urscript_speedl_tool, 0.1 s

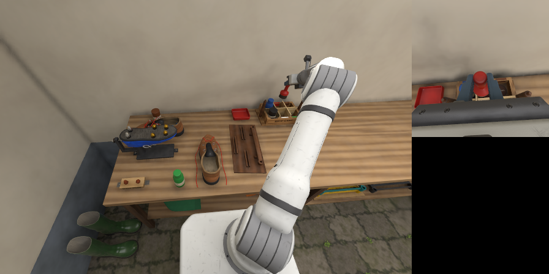R 471 519 830, -6 69 72, 100 0 8, 25. Base. Head -5 50. Camera 761, 0 77 64, 100 0 0

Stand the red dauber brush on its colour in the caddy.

speedl(in_tool([-0.120, 0.007, 0.137, 0.00, 0.00, 0.00]), a=5)
rq_move(209)
set_base([0.000, 0.000, 0.00])
set_head([0.00, 0.00])
